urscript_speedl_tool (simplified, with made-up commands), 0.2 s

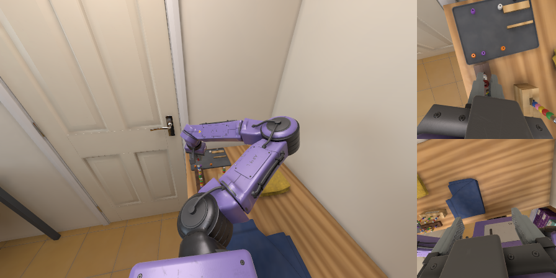R 299 139 -11, 0 100 0, 10 0 -99, 94. L -53 495 578, 9 93 37, 97 0 -24, 14. Base. Head 84 33. Camera 635, 0 55 84, 100 0 0

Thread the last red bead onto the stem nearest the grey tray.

right: speedl(in_tool([0.000, 0.000, 0.000, 0.00, 0.00, 0.00]), a=5)
right: rq_move(0)
left: speedl(in_tool([-0.016, 0.000, 0.043, 0.00, 0.00, 0.00]), a=5)
left: rq_move(228)
set_base([0.000, 0.000, 0.00])
set_head([0.00, 0.00])
